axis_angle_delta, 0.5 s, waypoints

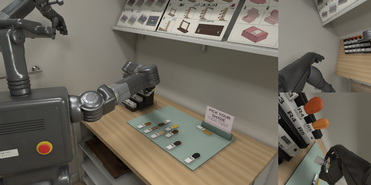R 433 -636 139, -51 -22 -83, 36 -93 2, 10, tips 18 29 107, 18 64 108, 7 45 62, -10 43 56, -22 42 51. L 512 -123 508, 7 -4 -100, -86 50 -8, 96, tips 15 12 123, 21 -106 124, 4 -106 125, -13 -107 122, -28 -104 102. Base. Camera -660 -179 650, 87 -30 -39, -31 -95 3

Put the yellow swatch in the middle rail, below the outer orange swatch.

right position: 3.6 2.4 0.1; rotation: -0.26 0.35 0.90 36.2; gripper: 0.0; thumb: 0.0 0.6 -0.3; index: 0.1 -0.7 -0.3; middle: 0.0 0.0 0.0; ring: 0.0 0.0 0.0; little: 0.0 0.0 0.0
left position: 0.0 0.0 0.0
base: 0.0 0.0 0.0
